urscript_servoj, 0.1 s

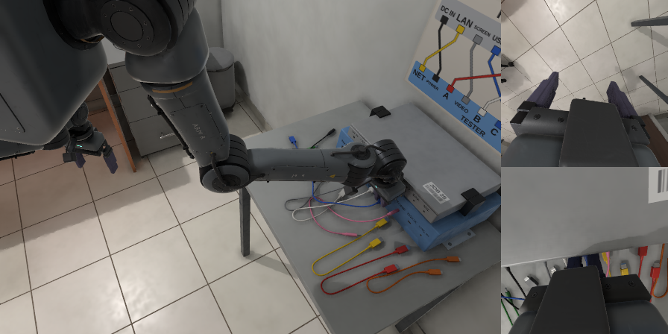R joints 5 7 71 78 -7 -67 -11, 251 -699 833, 19 -26 -94, -79 -61 1, 15. L joints -23 13 -37 110 37 -82 2, 218 122 820, 0 0 -100, 0 -100 0, 94. Torso joints 576. Base. Camera -341 -443 1604, 63 12 -77, 19 -98 1
servoj([0.0943, 0.1142, 1.2305, 1.3614, -0.1276, -1.1763, -0.1967]) # right
rq_move(215) # right
servoj([-0.4082, 0.2195, -0.6528, 1.9141, 0.6425, -1.4329, 0.0414]) # left
rq_move(0) # left
set_torso([0.576])
set_base([0.000, 0.000, 0.0000])

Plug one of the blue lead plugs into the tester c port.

servoj([0.1067, 0.1334, 1.2285, 1.3464, -0.1278, -1.1485, -0.1967]) # right
rq_move(255) # right
servoj([-0.3988, 0.2147, -0.6589, 1.9074, 0.6433, -1.4341, 0.0446]) # left
